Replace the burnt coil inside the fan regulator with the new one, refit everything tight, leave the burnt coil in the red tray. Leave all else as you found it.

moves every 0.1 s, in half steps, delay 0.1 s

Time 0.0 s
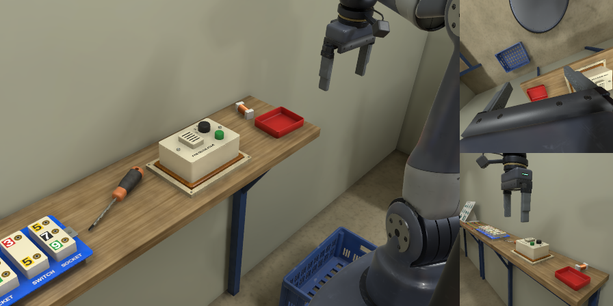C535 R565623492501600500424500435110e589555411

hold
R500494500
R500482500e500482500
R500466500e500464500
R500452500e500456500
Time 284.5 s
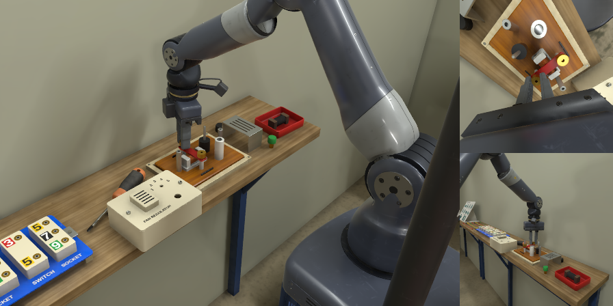C535 R480670495500600500530500405017e532557454

R502498499498620501500
R502498499498618501500
R502498499497618502500
R502498499497618502500
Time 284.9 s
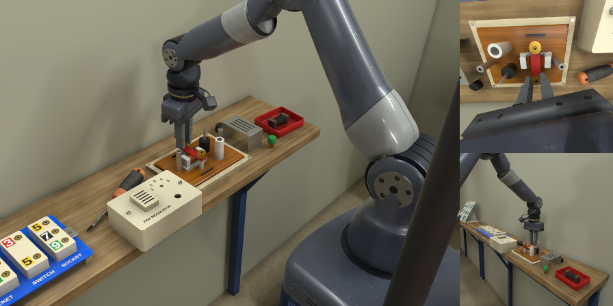C535 R480670495500600501455501411017e532557454

R502498499498618501500
R502498499498618501500
R502498499497616502500
R502498499497616502500
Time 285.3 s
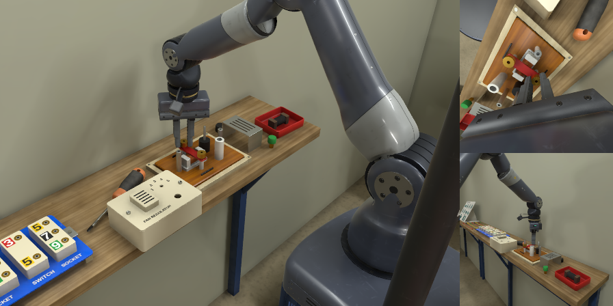C535 R480670495500600501401500489017e532557454

R502498499497618502500
R502498499498618501500
R502498499498618501500
R502498499498618501500
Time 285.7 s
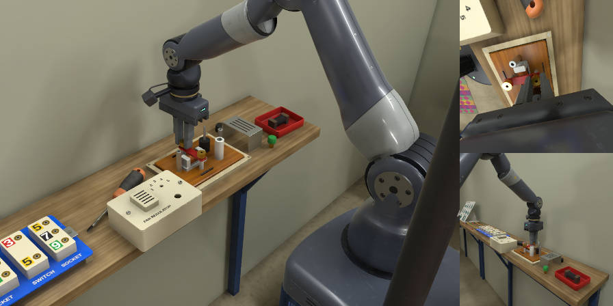C535 R480670495500600500428500569017e532557454

R502498499498618501500
R502498499498618501500
R502498499498610501510
R502498499498568501500
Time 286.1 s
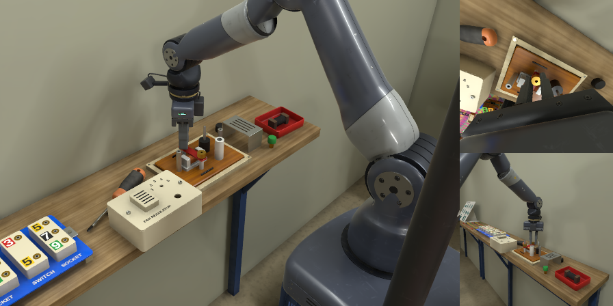C535 R480670495500600500508500600017e532557454

R502498499498526501500
hold
hold
hold
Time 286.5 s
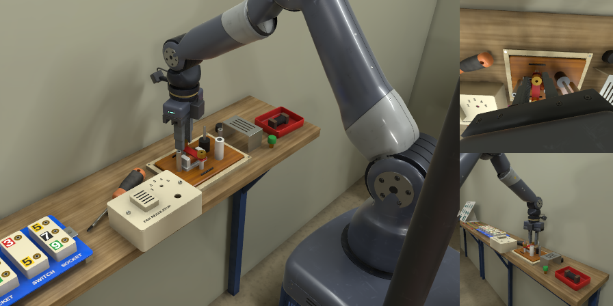C535 R480670495500600500538500592027e532557454

R503498500500450500500
R503500500501402502500
R503500500501382502500
R502498499503380500500
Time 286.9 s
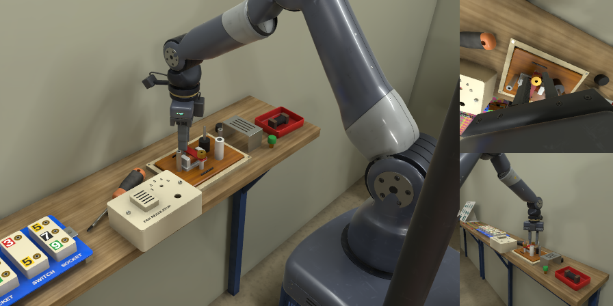C535 R480670495499600500493500600027e532557454

R502498499503380500500
R502498499502382499500
R503498500502384499500
R502498499500380500500
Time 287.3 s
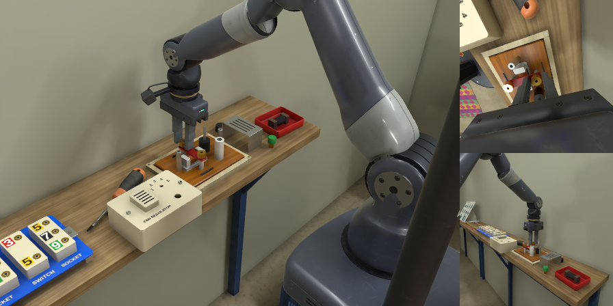C535 R480670495500600500418500558027e532557454

R502498499501382502500
R503500500501382502500
R503498500503382500500
R503498500502382499500
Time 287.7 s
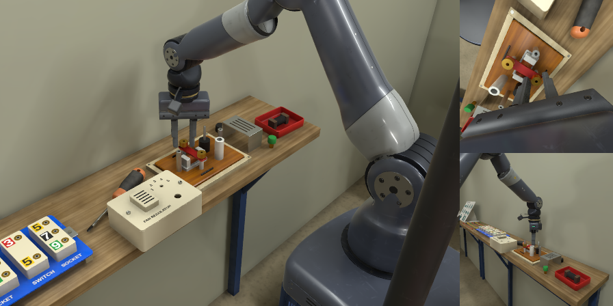C535 R480670495499600500403499475027e532557454

R502498499502380499500
R502500499500384500500
R502498499501384502500
R503498500501382502500
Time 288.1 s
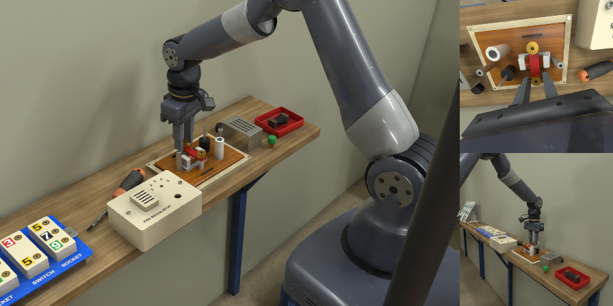C535 R480670495500600500459500409027e532557454

R503498500503382500500
R503500500503382500500
R502498499502382499500
R502498499502382499500
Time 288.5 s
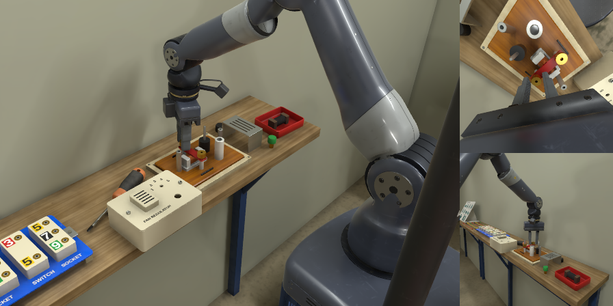C535 R480670495499600500543500410027e532557454

R502498499501382502500
R503498500501382502500
R503498500503382500500
R502500499503382500500
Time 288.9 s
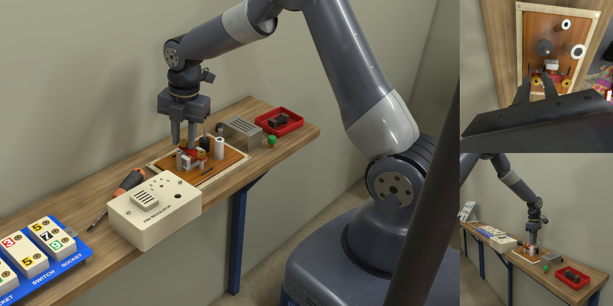C535 R480670495500600500597500476027e532557454

R502498499500380500500
R503498500500390500473
R503498500501432502500
hold
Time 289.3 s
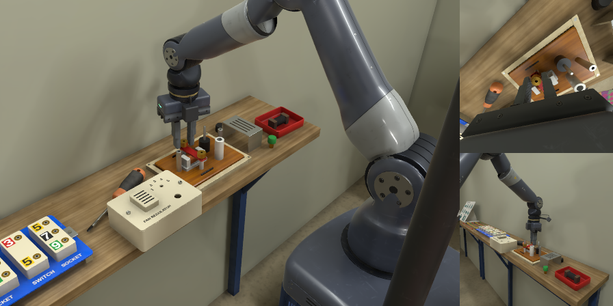C535 R480670495500600500584501554020e532557454

R502498499500496500500
hold
hold
R502498499500550500500
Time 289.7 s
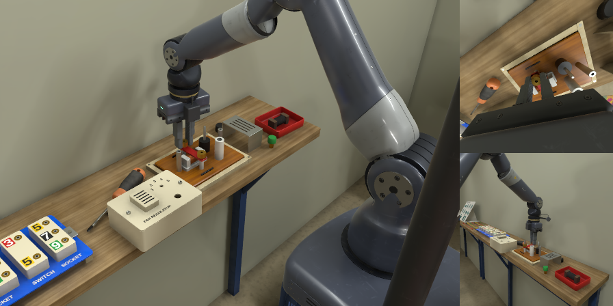C535 R480670495500600500581501558017e532557454

R502498499500598500500
R502498499498616501500
R502498499497618500500
R502498499497620500500
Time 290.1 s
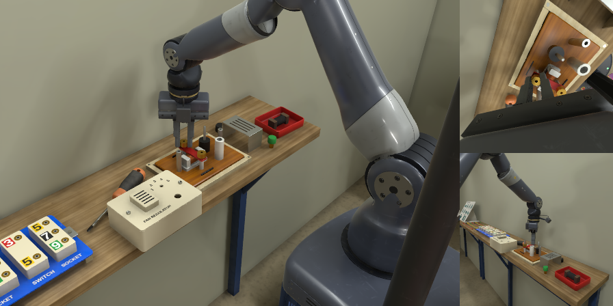C535 R480670495500600500600500494017e532557454

R502498499498618501500
R502498499498620501500
R502498499498618501500
R502498499497618502500
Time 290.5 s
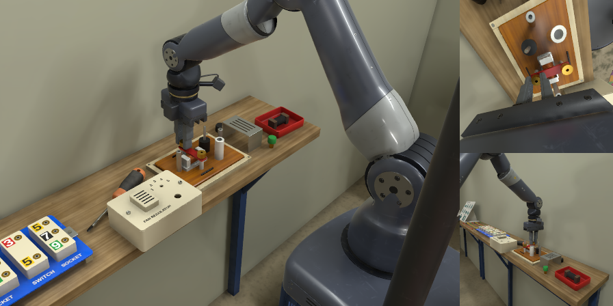C535 R480670495500600501568500426017e532557454

R502498499497618502500
R502498499498618501500
R502498499497618500500
R502498499497618500500
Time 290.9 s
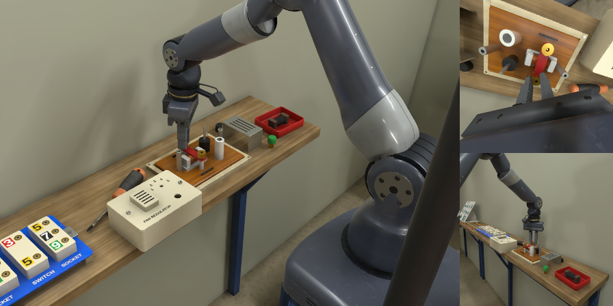C535 R480670495500600501476501403017e532557454

R502498499498620501500
R502498499498618501500
R502498499497620502500
R502498499497618502500
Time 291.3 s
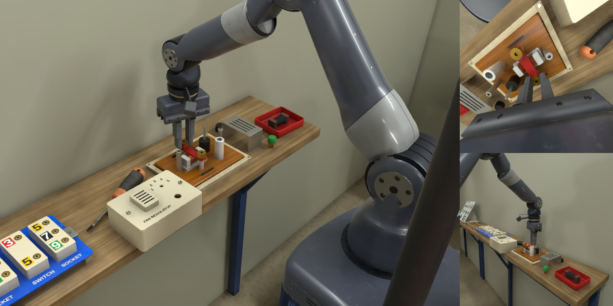C535 R480670495500600501410501457017e532557454

R502498499497620502500
R502498499498618501500
R502498499498616501500
R502498499498618501500
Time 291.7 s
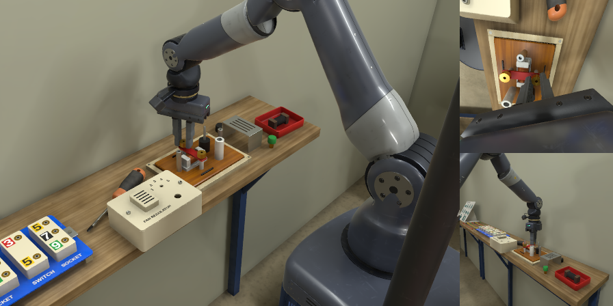C535 R480670495500600500409500542017e532557454

R502498499498620501500
R502498499498618501500
R502498499498618501500
R502498499498616501500
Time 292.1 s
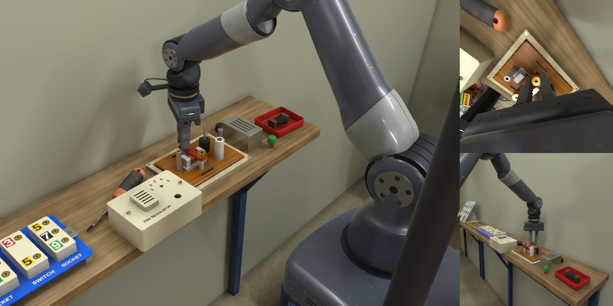C535 R480670495500600500465500594017e532557454

R502498499498610501510
R502498499498570501500
hold
hold
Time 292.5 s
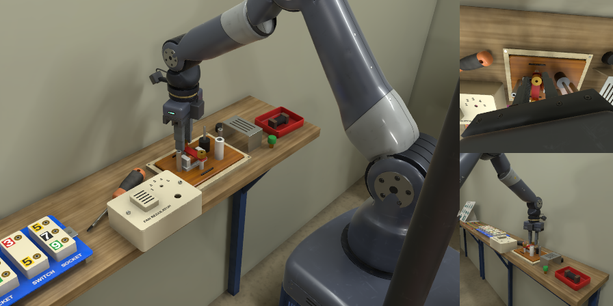C535 R480670495500600500538500593027e532557454

hold
hold
R503498500501452502500
R503498500501402502500
R503500500500384500500
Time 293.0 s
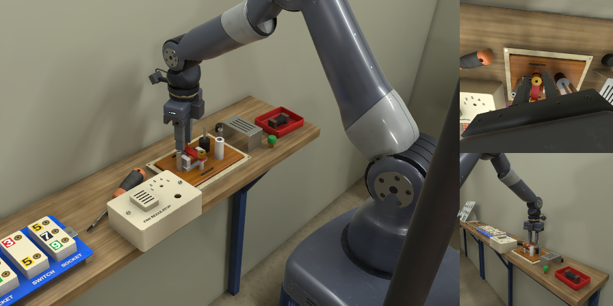C535 R480670495500600500534500594027e532557454

R502500499502382499500
R502498499503382500500
R502498499501380502500
R503498500500382500500
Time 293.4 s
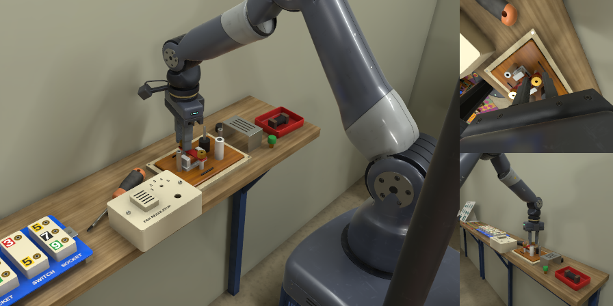C535 R480670495500600500451500587027e532557454

R503498500500384500500
R502498499501382502500
R502500499503382500500
R503498500503382500500
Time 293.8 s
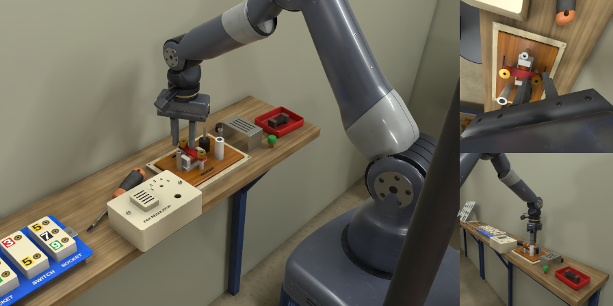C535 R480670495500600500402500518027e532557454

R503498500500382500500
R503498500500382500500
R502500499503382500500
R502498499503380500500
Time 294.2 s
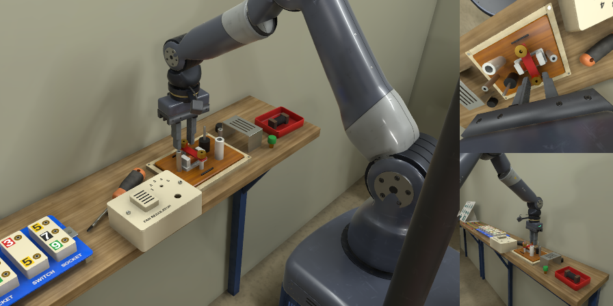C535 R480670495500600499431499428027e532557455

R502498499503380500500
R503498500500384500500
R503498500500384500500
R503500500503382500500
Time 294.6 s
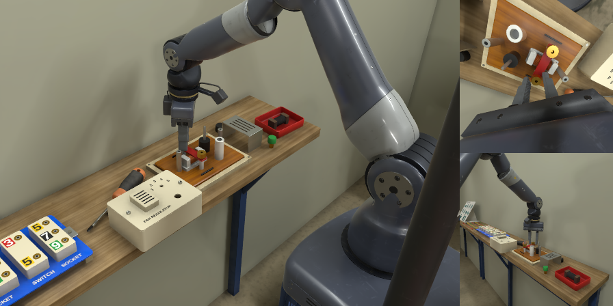C535 R480670495500600500512500401027e532557454

R502498499503380500500
R502498499503380500500
R502498499501384502500
R502498499500382500500
